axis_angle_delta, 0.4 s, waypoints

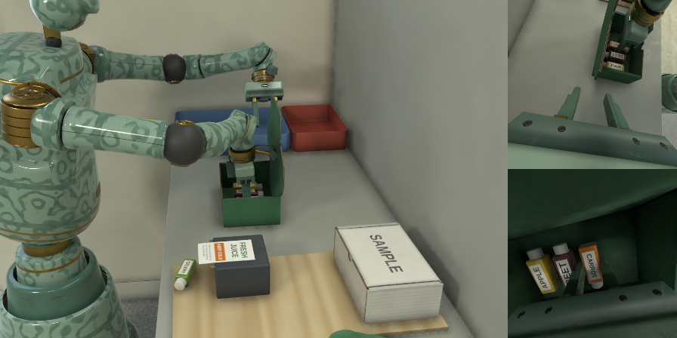R 550 -41 27, 6 -1 -100, -2 -100 1, 28. L 633 188 163, -1 -58 -82, -100 1 0, 44. Base. Camera 438 -1324 714, 9 90 -42, 99 -11 -1

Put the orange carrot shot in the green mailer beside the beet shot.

right position: 0.0 -0.1 0.0; rotation: -0.94 -0.18 0.28 0.1; gripper: 4.3
left position: 0.0 0.0 0.0
base: 0.0 0.0 0.0
